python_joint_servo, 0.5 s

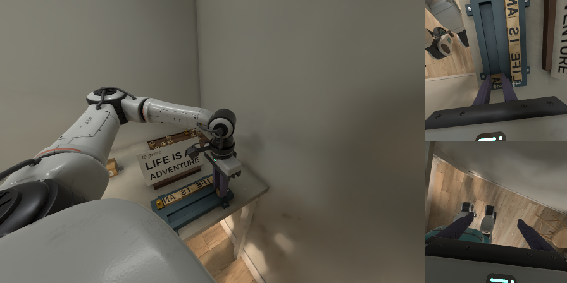R joints 135 51 -94 129 -49 96 -101, 273 -181 226, 0 0 -100, 0 -100 0, 128. L joints 103 65 -104 123 -87 85 44, 375 273 38, 0 0 -100, 23 97 1, 27. Torso joints 248. Base. Head 45 34. Camera 132 64 456, 58 59 -56, 71 -70 0
right.servo_j([2.352, 0.894, -1.648, 2.246, -0.854, 1.679, -1.767])
right.gripper.move(0.128)
left.servo_j([1.796, 1.129, -1.815, 2.146, -1.517, 1.489, 0.770])
left.gripper.move(0.027)
torso.move(0.248)
base.move(0.000, 0.000, 0.000)
head.move(0.791, 0.590)

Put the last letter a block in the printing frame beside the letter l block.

right.servo_j([2.352, 0.892, -1.648, 2.245, -0.854, 1.679, -1.767])
left.servo_j([1.787, 1.126, -1.813, 2.122, -1.512, 1.481, 0.746])
left.gripper.move(0.042)
head.move(0.789, 0.589)
